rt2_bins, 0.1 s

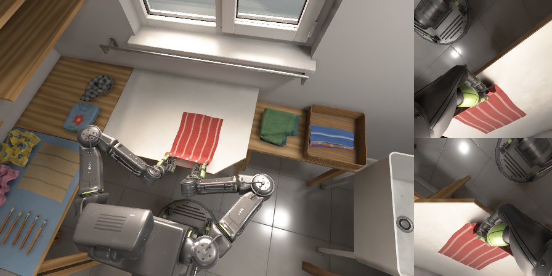R 389 -105 868, 93 0 -36, -36 0 -93, 0, tips 14 41 125, 19 49 125, 5 48 126, -13 47 122, -27 49 109. L 391 97 868, 93 0 -37, 37 0 93, 0, tips 13 -42 125, 20 -52 126, 4 -49 125, -12 -47 122, -28 -49 110. Base. Camera 144 -255 1887, 36 16 -92, 25 -97 -7

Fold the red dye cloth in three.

0 128 128 130 128 131 128 255 128 128 128 128 128 128 128 128 128 128 128 128 128 128 128 129 128 130 128 131 128 255 128 128 128 128 128 128 128 128 128 128 128 128 128 128 128 128 128 128
